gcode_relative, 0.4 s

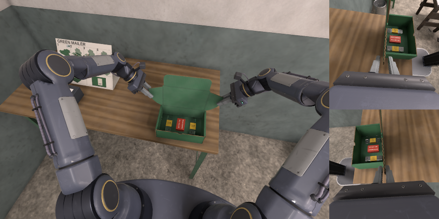R 573 -164 966, -1 64 -77, 100 1 0, 9. L 571 175 965, 0 -64 -76, -100 -1 0, 23. Base. Head 10 54. Camera 46 13 1581, 58 10 -81, 17 -98 0

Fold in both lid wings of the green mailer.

T1 G91 G1 X-0.6 Y1.6 Z-1.3 A0.0 B0.0 C0.0 S0.0
T2 G91 G1 X-0.1 Y-1.0 Z-1.2 A-0.1 B0.2 C-0.1 S0.0
